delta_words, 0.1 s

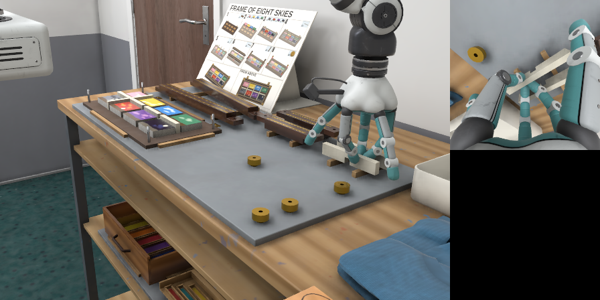R 249 318 813, 0 100 0, 83 0 55, 10, tips 0 -13 147, 100 -33 139, 7 10 146, -8 11 146, -99 -32 140. Base. Camera 369, 0 36 93, 100 0 0

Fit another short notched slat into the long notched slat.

R left 4 up 6 away 2 cw 1 close 10t500511494i497501502m496492495r505492495l503501502
